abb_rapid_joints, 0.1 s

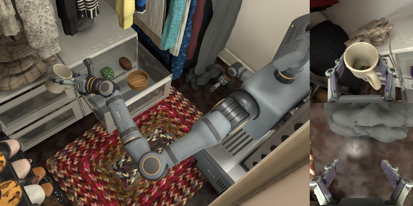R joints -17 11 100 13 -68 -1, 388 -260 55, 25 4 -97, 5 -100 -3, 106. L joints 5 70 102 7 -44 33, 626 566 530, 87 46 -19, 31 -79 -53, 77. Torso joints 111. Camera -84 706 1378, 39 -37 -85, -61 -79 6
T_ROB_R: MoveAbsJ [-16.9,11.1,99.9,12.6,-67.9,-1.5], vmax, fine, tool0;
T_ROB_R: g_MoveTo 105.9;
T_ROB_L: MoveAbsJ [4.8,70.0,102.1,6.9,-43.9,32.7], vmax, fine, tool0;
T_ROB_L: g_MoveTo 76.9;
Set_torso [110.9];

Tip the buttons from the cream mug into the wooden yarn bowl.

T_ROB_R: MoveAbsJ [-16.9,11.1,99.8,12.7,-67.9,-1.5], vmax, fine, tool0;
T_ROB_L: MoveAbsJ [9.8,60.9,109.6,6.4,-50.9,15.4], vmax, fine, tool0;
T_ROB_L: g_MoveTo 47.4;
